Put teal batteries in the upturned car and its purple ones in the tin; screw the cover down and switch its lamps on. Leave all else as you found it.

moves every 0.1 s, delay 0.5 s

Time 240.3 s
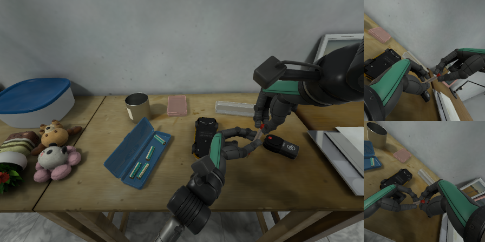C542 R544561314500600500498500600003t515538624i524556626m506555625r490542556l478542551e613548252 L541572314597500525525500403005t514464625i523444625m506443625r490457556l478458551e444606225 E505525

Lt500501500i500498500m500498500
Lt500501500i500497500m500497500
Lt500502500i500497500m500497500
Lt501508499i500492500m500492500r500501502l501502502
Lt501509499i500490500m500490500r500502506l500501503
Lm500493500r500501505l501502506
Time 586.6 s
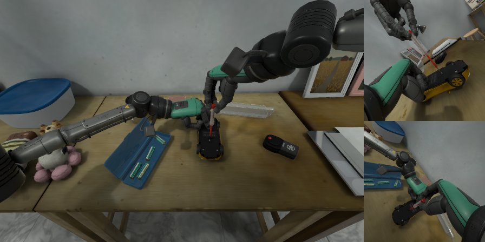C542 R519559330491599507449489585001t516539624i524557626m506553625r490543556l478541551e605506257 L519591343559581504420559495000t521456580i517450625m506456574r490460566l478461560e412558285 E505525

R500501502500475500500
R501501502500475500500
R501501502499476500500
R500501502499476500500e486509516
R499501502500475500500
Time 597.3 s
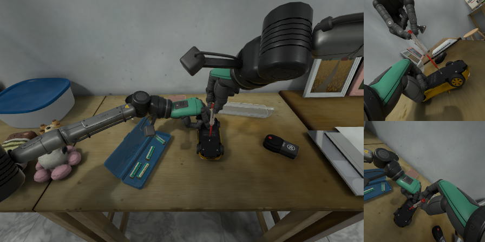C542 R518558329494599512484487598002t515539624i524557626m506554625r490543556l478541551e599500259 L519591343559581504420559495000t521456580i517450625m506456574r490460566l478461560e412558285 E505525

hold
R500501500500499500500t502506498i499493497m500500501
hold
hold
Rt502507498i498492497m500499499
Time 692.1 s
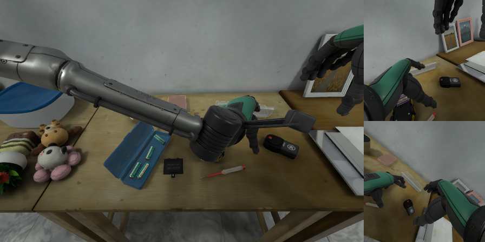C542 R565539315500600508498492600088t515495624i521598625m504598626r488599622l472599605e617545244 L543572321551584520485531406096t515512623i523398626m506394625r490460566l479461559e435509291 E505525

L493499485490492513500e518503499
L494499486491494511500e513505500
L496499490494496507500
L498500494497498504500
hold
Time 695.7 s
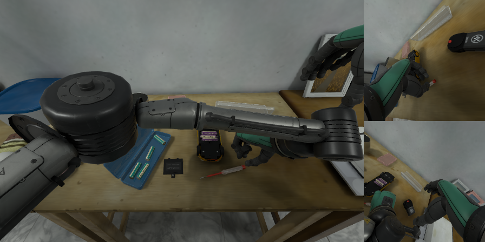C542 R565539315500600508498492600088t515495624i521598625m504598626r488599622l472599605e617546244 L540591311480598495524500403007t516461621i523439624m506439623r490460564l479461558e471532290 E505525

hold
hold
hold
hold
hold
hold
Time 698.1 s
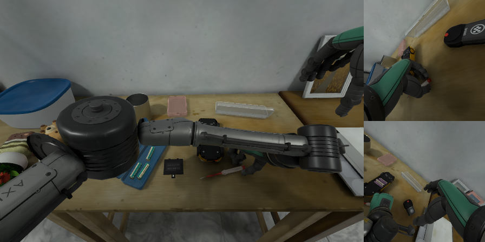C542 R565539315500600509498491600088t515495624i521598625m504598626r488599622l472599605e618546244 L539599312480598495524500403020t515471624i524436626m506436625r490460566l479461560e470541290 E505525

Lt500496500i500506500m500505500
Lt500496500i500506500m500505500
Lt500496500i500507499m500505500
Lt500501500i500508499m500500499
Lt500498499i500503499m500502499
Lt501493498i499503499m500503499r500500499l500500499
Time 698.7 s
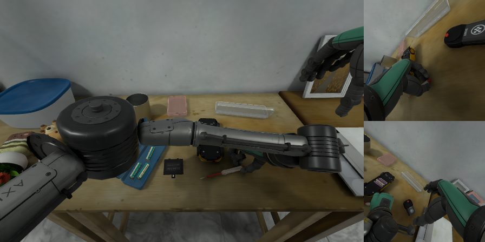C542 R565539315500600508498492600088t515495624i521598625m504598626r488599622l472599605e618546244 L539599312480598496524500403011t515466624i523438626m506441625r490460566l479461560e470541290 E505525

Lt501491498r500500497l501500497
Lm500503499
Lt501494498i500504498m500504498r500500497l501500497
Lr500500497
Ll500499498
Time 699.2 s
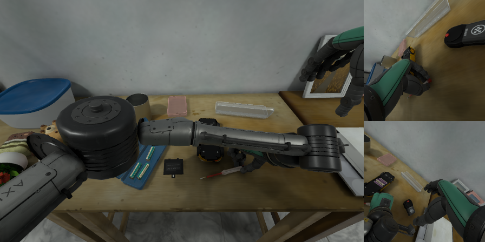C542 R565539315500600508498492600088t515495624i521598625m504598626r488599622l472599605e618546244 L539599312480598495524500403007t515466625i524443626m506444625r490460566l479461560e470541290 E505525

hold
Li499503499m500503499r500499498l500499499
hold
hold
hold
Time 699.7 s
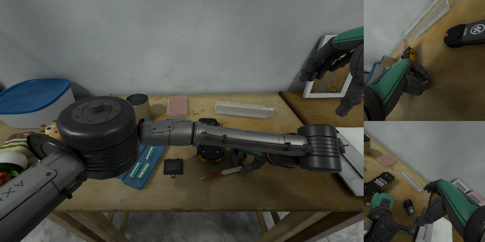C542 R565539315500600508498492600088t515495624i521598625m504598626r488599622l472599605e618546244 L539599312480598495524500403005t515464624i524443625m506445625r490460561l479461555e470541290 E505525

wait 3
L502502494500502500500
L503502489500505500500
L504502486500506500500
L504502487499506500500
L505502487499505500500
L505501487499505500500
L505501486500506500500
L505501486500506500500e501505500
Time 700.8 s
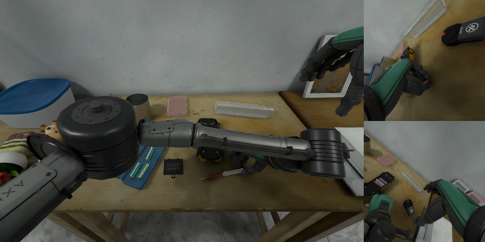C542 R565539315500600508498492600088t515495624i521598625m504598626r488599622l472599605e617546244 L540599310480598496520500402005t515464624i524443625m507445625r491459559l479460554e470541290 E505525

L504501487500506500500e501508499
L504501488499505500500e501509499
L503501492e500505499
L501502496500502500500
L500501498t502494499m499504498r499499500l500500499
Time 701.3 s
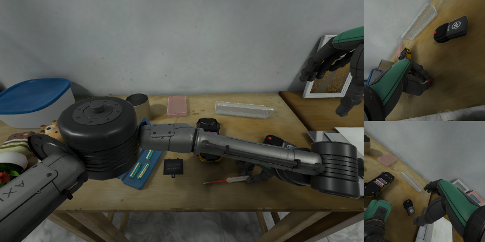C542 R565539315500600508498492600088t515495624i521598625m504598626r488599622l472599605e617546244 L542599304479598498510500401005t515464624i524443625m507445625r491459559l479460554e470541290 E505525

hold
hold
L500501499t501497499i500501500m500502499
L500500499t500500499i500499500m501500500r501500500
Lt500501500i500499500m500499501
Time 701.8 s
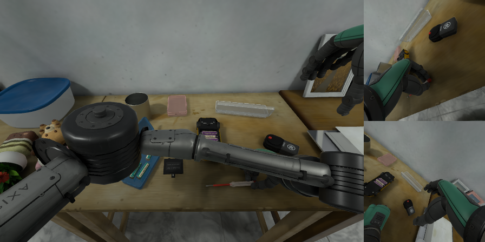C542 R565539315500600508498492600088t515495624i521598625m504598626r488599622l472599605e617545244 L543599300479598499504500400005t515464624i524443625m507445625r490459559l479460554e470543290 E505525

Lt500502500i500498500m500498500l500500501
Lt500502500i500498500m500497500
Lt500503500i500497500m500497500
Lt500505500i500495500m500493500r499500502l500500502
Lt500504500r499501505
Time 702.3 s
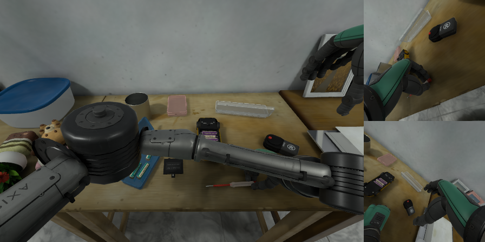C542 R565539315500600508498492600088t515495624i521598625m504598626r488599622l472599605e617545244 L543598300479598499504500400007t515465624i524442625m506445625r490458559l478460553e470543290 E505525

Li500497500
Lr500501503l500500502
Lm500499500r500500502
L498497500500500499500r500500502l500500502
L496493500500500497500
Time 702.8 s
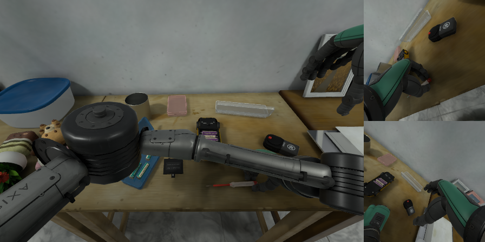C542 R565539315500600508498492600088t515495624i521598625m504598626r488599622l472599605e617545244 L543598300479598499504500400017t515470624i524437625m506438625r490459560l478460555e470543290 E505525

L491491500500500494500
L485494499501500491500
L480497499501500489500l501501501
L479498499501500488500
L484498499500500490500
L492499499
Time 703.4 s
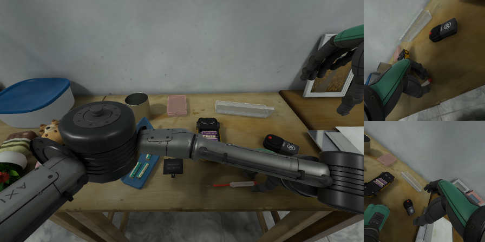C542 R565539315500600508498492600088t515495624i521598625m504598626r488599622l472599605e617545244 L543597300481598499504500400021t515471624i524435625m506435625r490460566l478460558e468543290 E505525

hold
hold
hold
L500503500
L500507500
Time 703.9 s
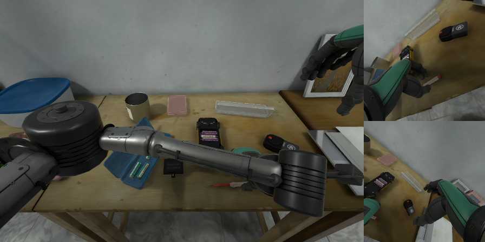C542 R565539315500600508498492600088t515495624i521598625m504598626r488599622l472599605e618545244 L535595299499600500504500400021t515471624i524435625m506435625r490460566l479461559e453545294 E505525

L500509500
L500508500
L500505500
hold
hold
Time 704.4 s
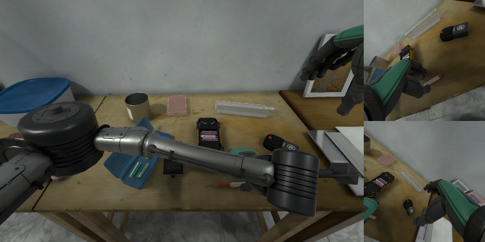C542 R565539315500600508498492600088t515495624i521598625m504598626r488599622l472599605e617545244 L535596299500600500504500400021t515471624i524435625m506435625r490460566l479461559e452545294 E505525

hold
L500501499
hold
hold
L500502500t500495500i500505500m500504500
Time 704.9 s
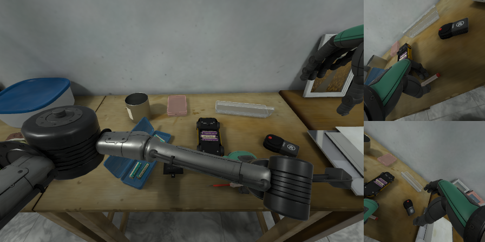C542 R565539315500600508498492600088t515495624i521598625m504598626r488599622l472599605e617545244 L535599299500600500504500400021t515471624i524435625m506435625r490460566l479461559e452547294 E505525

hold
Li500505500m500504500
Lt501494500i500506500m500504500
Li500505500m500504500
Lt501493499i500506499m500504500
Li500505500m500504500
L499502501t501496499i499501500m500505500
Lt501492498i499502499m500501499
Lt502486496i498504498m500503498r500500498l500500498
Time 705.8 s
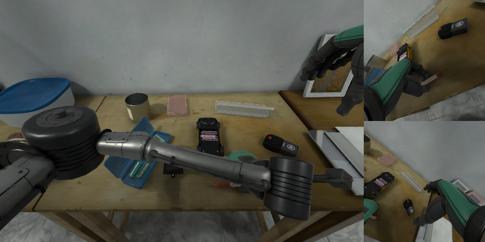C542 R565539315500600509498491600088t515495624i521598625m504598626r488599622l472599605e617546245 L535599299500600500504500400013t514469625i524441626m506440625r490460566l479461559e452547294 E505525

Lt502481494i498507497m499505497r500500497
Li498508497m499506497r500500497l501500497
Lr500500497
L499502501r500500497l501499498
Lr500500497l500499498
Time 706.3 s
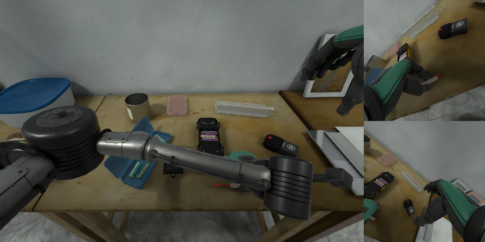C542 R565539315500600508498492600088t515495624i521598625m504598626r488599622l472599605e617546244 L535599299500600500504500400008t514468625i524445626m506444626r490460566l479461559e452547294 E505525

L499503500
Lr500499497l500500498
L499502500
Lr500499497l500499498
hold
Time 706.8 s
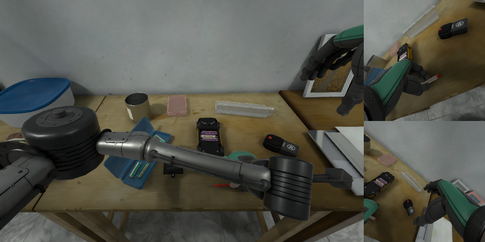C542 R565539315500600509498491600088t515495624i521598625m504598626r488599622l472599605e617545244 L535599299500600500504500400007t514466625i523445626m506444625r490460561l479460555e452547294 E505525

hold
Lt501484495r500499499l500499499
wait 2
L500498500
L499495500
L499493500
L500492500
L500494500
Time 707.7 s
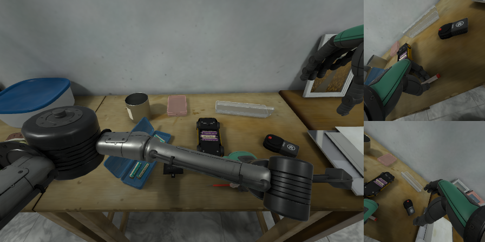C542 R565539315500600508498492600088t515495624i521598625m504598626r488599622l472599605e617545244 L535599299500600500504500400006t514466625i523445626m506444625r490458556l478458551e452547294 E505525

hold
hold
hold
hold
Rt500498500i501503500m500501500r500493500l500498501
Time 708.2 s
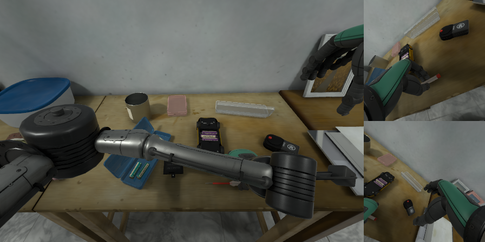C542 R565539315500600508498492600088t515495624i521598625m504598626r488599622l472599605e617545244 L535596299500600500504500400006t514466625i523445626m506444625r490458556l478458551e452546294 E505525

Rt500496500i502505500m501504500r500465492l502480505
Rt500494499i502506499m502506500r501446469l506451495
Rm502506500r502455454l507444467
Rt500497499i501502499r501480457l504466452
Rl501491466
Rr501500492l499503487
Rr501500498l501500497
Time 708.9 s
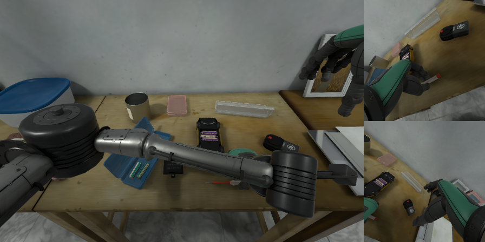C542 R565539315500600508498492600096t515491624i523603625m505601626r488573617l474584610e617545244 L534596299500600500504500400006t514466625i523445626m506444625r490458556l478458551e452546294 E505525

Rr500500498l501500498
hold
Rr500500499l500501498
Rt500503501i500502500
Rt500511502i500496500m500495500 L500491500500500499500
Rt500516501i500490500m500489499 L500477500500500498500
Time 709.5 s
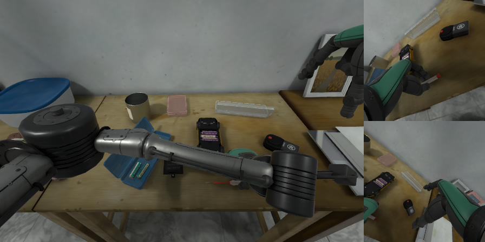C542 R565539315500600508498492600096t515488623i524602626m506606626r490540568l479539562e617545244 L535596299500600500504500400006t514466625i523445626m506444625r490458556l478458551e452546294 E505525

R500499500499500500500t500513501i500488500m500489500 L500469503500500493500m500507497r499499500
Rt500510500i500490500m500489500 L500471506500501485500
R499499500498500500500t500511500i500489500m500488500 L500477508500501478500e466502501
Rt500511500i500489500m500488500 L500482509500501475500
Rt500510500i500489500m500488500 L500484510500501475500
R500500500499500500500t500509500i500488500m500488500 L500486510500501475500
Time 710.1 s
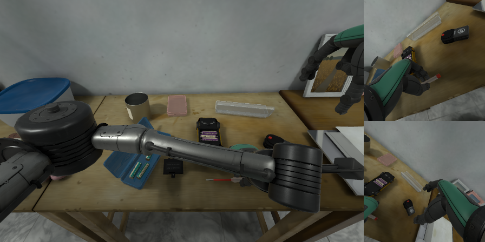C542 R565539315500600508498492600080t515501625i523594626m506597625r490540566l479539560e617545244 L535591299502600500504500400006t514466625i523445626m506444625r490458556l478458551e451545294 E505525

Rt500509500i500487500m500488500 L500487509501501475500
R500499500498500500500t500510500i500494500m500489500 L500489509501501475500e465516488
Rt500504500i500495500m500495500 L499492508500502475500
Rt500504500m500496500 L499494508500502475500
R500500500499500500500t501505498i500495499m500497499r500500499l500500499 L499497508500501475500
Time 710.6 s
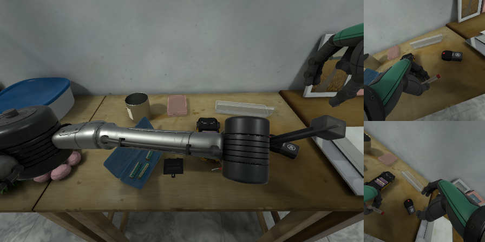C542 R565538315500600506498494600046t515517625i523577626m506579625r490540566l479539560e617545246 L536580304539592499502498400006t514466625i523445626m506444625r490457556l478458551e436547294 E505525

Rt500502500i500499500m500499500r499500500e501496499 L500498508501501475500
R500499500499500500500i500501500r500500501 L500499508500501475500
R501499500499500500500r500500501e503492497 L500499508500501475500e484527477
Re502494499 L499500508500501475500e489530475
R500499500499500500500 L500501508501501475500e494534472
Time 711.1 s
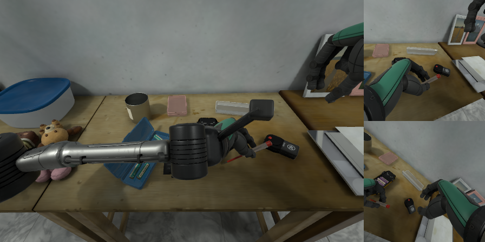C542 R565538315500600504498496600024t515527625i524565626m506566625r490540566l479539560e616545247 L538575308574567497498498400006t514466625i523445626m506444625r490457556l478458551e419556288 E505525

R500499499498500500500 L501501507500501474500e502539468
L501501506500501474500e510544464
R497501500 L501502505500501481500e512537469
R493503500 Le509521482
R489504500 L500499501500500497500
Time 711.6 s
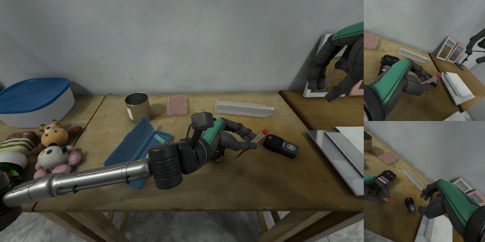C542 R565538315500600502498498600023t515528625i524565626m506566625r490540566l479539559e617543246 L539572312595530495495499400006t514466625i523445626m506444625r490457556l478458551e410569277 E505525

R486506499
R485507499
R484507499
R485507499e496499506 Lt501485496m499508496
R485507499e499494503
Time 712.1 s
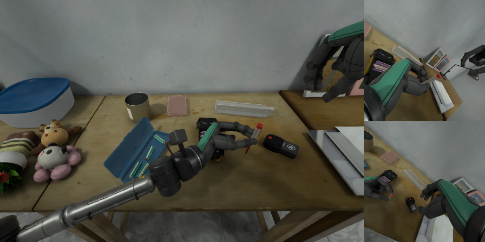C542 R563539315500600500498500600023t515528625i524565626m506566625r490540566l479539559e616543247 L539571314600501493493500400006t514466625i523445626m506444625r490457556l478458551e412585263 E505525

R485507499e499494503
R485507499e496498506
R484507499
R484507499
R485507499
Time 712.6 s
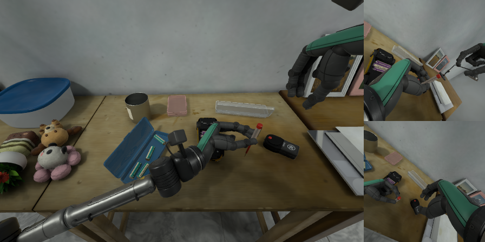C542 R555543314500600500498500600023t515528625i524565626m506566625r490540566l479539559e614544251 L539571314600500493493500400006t514466625i523445626m506444625r490457556l478458551e413586262 E505525

R485507499
R485507499
R484507499
R489505499
R494502499
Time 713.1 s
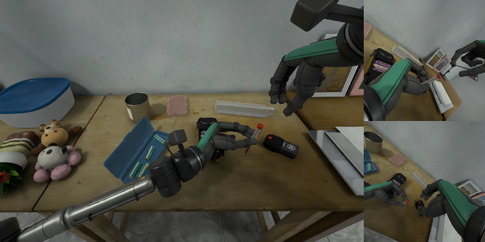C542 R548546314500600500498500600023t515528625i524565626m506566625r490540566l479539559e612543254 L539571314600500493493500400006t513466625i523445625m506444625r490457556l478458551e413586263 E505525

hold
hold
R501501500
R501508500
R501516499
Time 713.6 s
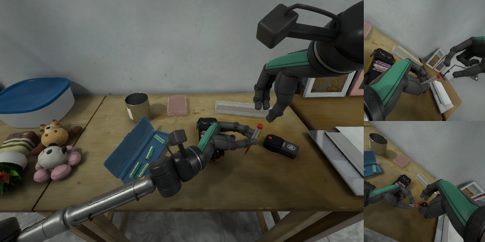C542 R541550314500600500498500600023t515528625i524565626m506566625r490540566l479539559e609545258 L539571314600500493493500400006t513466625i523445625m506444625r490457556l478458551e413586262 E505525

R501520498
R501518498
R501516499
R500512500
R500507500
hold
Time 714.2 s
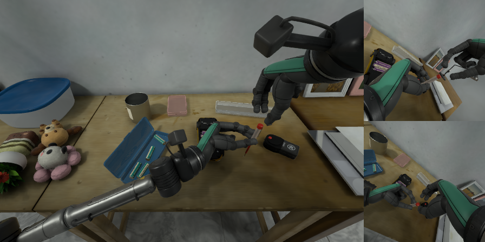C542 R541553314500600500498500600023t515528625i524565626m506566625r490540566l479539559e609546257 L539571314600500493493500400006t513466625i523445625m506444625r490457556l478458551e413586263 E505525

R500500499
hold
hold
Rt500507500i500494500m500495500
hold
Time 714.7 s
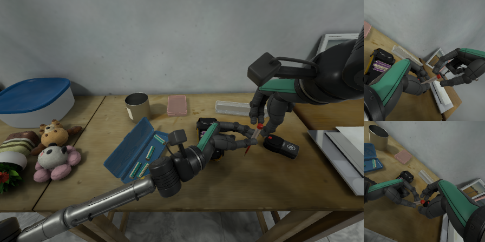C542 R541560313500600500498500600023t515528625i524565626m506566625r490540566l479539559e611549254 L539571314600500493493500400006t513466625i523445625m506444625r490457556l478458551e413586263 E505525

Rt500507500i500494500m500494500
Rt500506500i500494500m500494500
Rt500506500i500494500m500494500
Rt500507499i500493499m500494499
Rt501505498i499497499m500498499r500500499 Lt502484495i499507497m500506497
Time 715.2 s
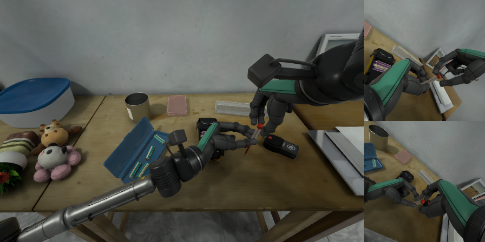C542 R541560313500600500498500600016t515531625i524562626m506563626r490540566l479539559e611549254 L539571314600500493493500400006t513466625i523445625m506444625r490457556l478458551e413586263 E505525

R500500500t501510496i499497498m500497498r500500498l500500499
Rt502514495i498495498m499495497r500500497l501500497
Rr500500497
Ri499494498r500500497l501501497
Rr500500497
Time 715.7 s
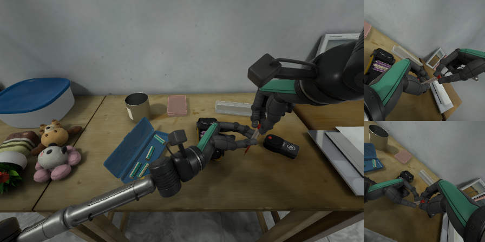C542 R541560313500600500498500600004t515537626i524555626m506557626r490540566l479539559e611549254 L539571314600500493493500400006t513466625i523446625m506444625r490457556l478458551e413586263 E505525

Rr500500497l500500498
Rr500500497l500500498
hold
Rt501512496r500501497l500501498
hold
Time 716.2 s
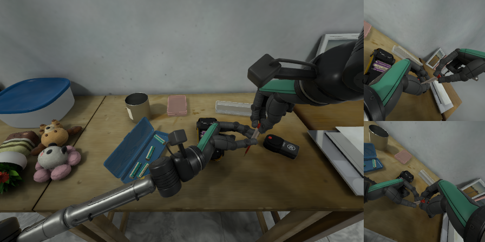C542 R541560313500600501498499600003t515539625i524556626m506557625r490540562l479540556e611549254 L539571314600500493493500400006t513466625i524446625m506444625r490457556l478458551e413586263 E505525

hold
Rr500501499l500501499
hold
hold
Ri498493498r499501499
hold
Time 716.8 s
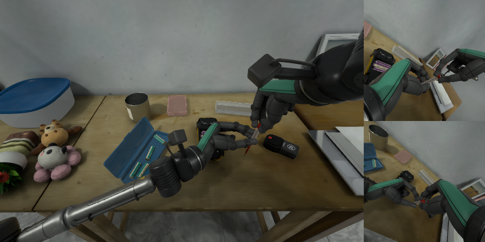C542 R541560313500600500498500600003t515539625i524556626m506556625r490541557l478541552e611549254 L539571314600500493493500400006t513466625i524446625m506444625r490457556l478458551e413586263 E505525

hold
Lt501492498i499503499m500503499
Lt500499500i500501500m500501500
Lt500501500i500499500m500499500
Lt500501500i500498500m500498500
Lt500501500i500498500m500497500
Lt500502500i500497500m500497500
Lt501506499i500491500m500492500r500502503l501502502
Li500490500m500492500r501503504l500501502
Lr500502506l500501504
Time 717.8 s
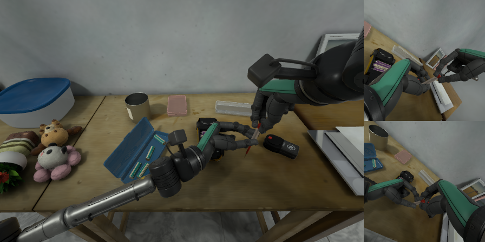C542 R541560313500600501498499600003t515539625i524556626m505556625r490542556l478542551e611549254 L539571314600500493493500400009t513468626i524445626m506444625r490457556l478458551e413586263 E505525

Lt501501500l500501503
Lr500501503l501502504
Lr500500502l501501503
Lr500500502l501501503
Lr500500502
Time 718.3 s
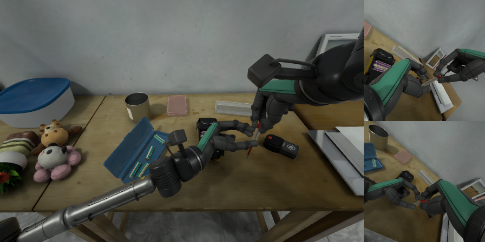C542 R541560313500600500498500600003t514539625i524556626m505556625r490542556l478542551e611549254 L539571314600500493493500400022t514473625i524436625m506435625r490459559l478459552e413586263 E505525

Lr500500502l500500502
hold
hold
Rt502511496i498492497r500501500
hold
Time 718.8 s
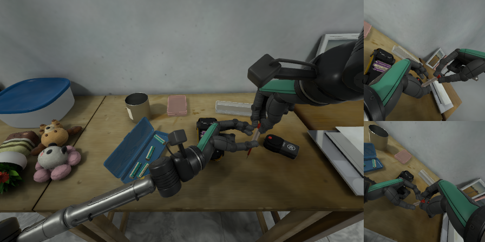C542 R541560313500600500498500600003t514539625i524556626m505556625r490542556l478542551e611549254 L539571314600500493493500400026t515474625i524433626m506433625r490460565l479461559e413586263 E505525

hold
L486498501
L473496502502500500500
L468496507508504503500
L473496511515508506500
L480496517522511509500
L487498518526513511500
L490498519528515512500
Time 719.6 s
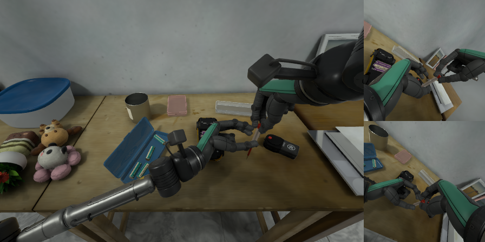C542 R541560313500600500498500600003t515538624i524556626m505556625r490543556l478542551e611549254 L538571314600500493493500400026t515474625i524433626m506433625r490460566l478461560e411585262 E505525

L491498518528515512500e501475521
L492498518528514511500e505480518
L493499516527514511500e508483518
L492498517527514512500e510483518
L493498516528514512500e512485518
